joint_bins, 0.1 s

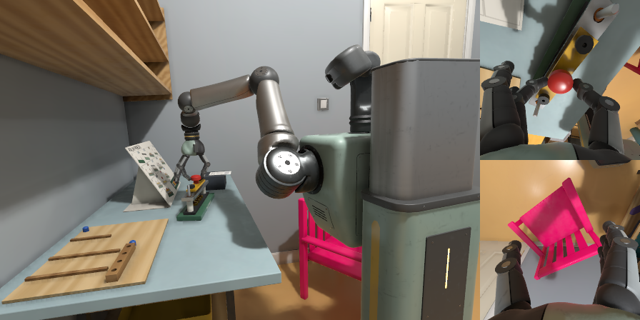R joints -18 141 18 97 -74 46 30, 485 -430 134, 0 0 -100, 0 100 0, 126, tips 0 -75 145, 23 74 147, 0 74 147, -23 74 147. L joints 143 -13 118 100 68 48 -75, 480 421 135, 0 0 -100, 14 -99 0, 37, tips 0 29 145, 23 -78 145, 0 -26 146, -23 -78 145. Torso joints 447. Base. Camera -491 492 338, 95 -26 -15, -27 -96 -6

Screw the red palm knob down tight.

128 128 128 128 128 128 128 255 128 128 128 128 128 128 128 128 128 128 128 128 128 128 127 127 129 128 121 44 128 128 128 128 128 128 128 128 128 128 128 128 128 128 128 128
